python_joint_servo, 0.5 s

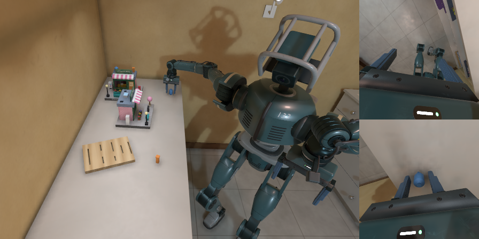R joints 101 134 -107 50 89 -78 -122, -129 -761 806, -1 -1 -100, 64 -77 0, 46. L joints -26 135 51 113 132 -87 52, 360 211 1110, 0 0 -100, 0 -100 0, 110. Torso joints 343. Base. Camera 898 208 1624, -61 -51 -60, -68 73 7
right.servo_j([1.765, 2.335, -1.860, 0.872, 1.555, -1.367, -2.137])
right.gripper.move(0.046)
left.servo_j([-0.455, 2.352, 0.894, 1.978, 2.304, -1.523, 0.906])
left.gripper.move(0.110)
torso.move(0.343)
base.move(0.000, 0.000, 0.000)

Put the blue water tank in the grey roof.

right.servo_j([1.766, 2.334, -1.862, 0.870, 1.554, -1.366, -2.138])
right.gripper.move(0.020)
